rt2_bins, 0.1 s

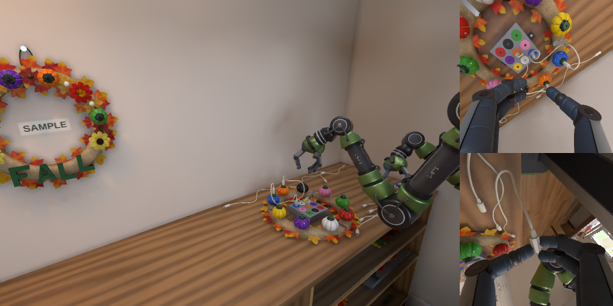R 327 -14 149, -43 62 -65, -90 -25 36, 5, tips 0 -11 129, 12 12 131, -12 9 130. L 567 287 233, 32 -1 -95, 67 71 22, 30, tips 0 24 145, 12 -23 146, -12 -23 147. Base. Camera -94 1071 630, 81 -49 -31, -53 -85 -3

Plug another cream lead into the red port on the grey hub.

0 127 124 130 139 132 121 255 128 128 128 128 128 128 128 128 128 128 128 128 128 128 128 193 128 128 128 128 128 128 128 128 128 128 128 128
